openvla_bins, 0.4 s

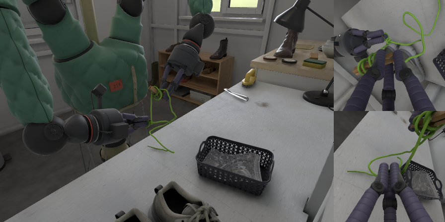R -65 28 575, 67 -7 74, 42 -78 -46, 4. L -7 -45 599, -47 88 -13, 49 38 79, 14. Camera 440, -2 -88 -47

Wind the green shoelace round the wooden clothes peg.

128 128 128 128 128 128 1 128 128 128 128 128 128 0
